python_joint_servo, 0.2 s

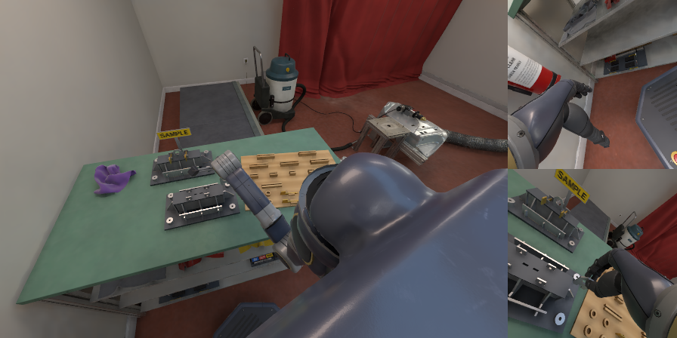R joints 34 18 -31 101 -11 -79 29, 519 -311 1023, 8 -4 -100, 85 -52 9, 0, tips 15 40 124, 23 54 125, 6 53 125, -10 42 56, -22 42 51. L joints -26 -31 8 37 17 30 4, 92 271 616, 0 0 -100, -100 0 0, 96, tips 15 12 123, 21 -106 124, 4 -106 125, -13 -107 122, -28 -104 102. Torso joints 744. Base. Head -45 48. Camera 88 -56 1604, 48 -47 -74, -70 -71 0
right.servo_j([0.593, 0.306, -0.544, 1.757, -0.195, -1.374, 0.510])
right.gripper.move(0.000)
right.move_thumb(0.015, 0.040, 0.124)
right.move_index(0.023, 0.054, 0.125)
right.move_middle(0.006, 0.053, 0.125)
right.move_ring(-0.010, 0.042, 0.056)
right.move_little(-0.022, 0.042, 0.051)
left.servo_j([-0.456, -0.548, 0.134, 0.646, 0.292, 0.528, 0.065])
left.gripper.move(0.096)
left.move_thumb(0.015, 0.012, 0.123)
left.move_index(0.021, -0.106, 0.124)
left.move_middle(0.004, -0.106, 0.125)
left.move_ring(-0.013, -0.107, 0.122)
left.move_little(-0.028, -0.104, 0.102)
torso.move(0.744)
base.move(0.000, 0.000, 0.000)
head.move(-0.781, 0.836)

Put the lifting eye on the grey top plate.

right.servo_j([0.466, 0.381, -0.579, 1.691, -0.230, -1.421, 0.642])
right.move_thumb(0.017, 0.059, 0.116)
right.move_index(0.021, 0.044, 0.121)
right.move_middle(0.005, 0.043, 0.120)
right.move_ring(-0.011, 0.042, 0.056)
right.move_little(-0.021, 0.041, 0.051)
left.servo_j([-0.456, -0.548, 0.134, 0.645, 0.292, 0.529, 0.065])
